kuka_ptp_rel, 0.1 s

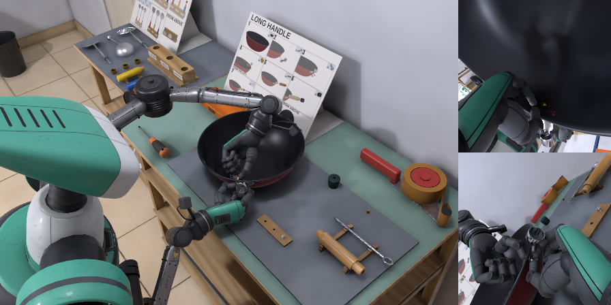R joints 20 6 -51 122 -46 -44 134, 499 125 84, 53 85 -3, 85 -53 -3, 0, tips 17 36 106, 19 55 108, 7 44 67, -10 41 60, -22 41 54. L joints 109 39 -92 74 131 -114 130, 496 130 92, -51 -77 -37, 46 -62 64, 0, tips 18 -36 106, 19 -55 108, 7 -44 65, -10 -42 58, -22 -41 52. Torso joints 109. Base. Camera 298 -659 952, 17 71 -68, 95 -30 -8

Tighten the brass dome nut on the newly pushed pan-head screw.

R: PTP_REL {A1 0.02, A2 -0.01, A3 -0.03, A4 0.08, A5 0.04, A6 -0.08, A7 -0.09}
R: SET_middle({middle_x 0.0, middle_y 0.1, middle_z -1.0})
R: SET_little({little_x -0.1, little_y 0.1, little_z -1.2})
L: PTP_REL {A1 -0.21, A2 1.75, A3 1.00, A4 2.58, A5 -1.80, A6 2.23, A7 -3.30}
L: SET_thumb({thumb_x 0.4, thumb_y -2.1, thumb_z -1.0})
L: SET_index({index_x 0.5, index_y 1.5, index_z -0.9})
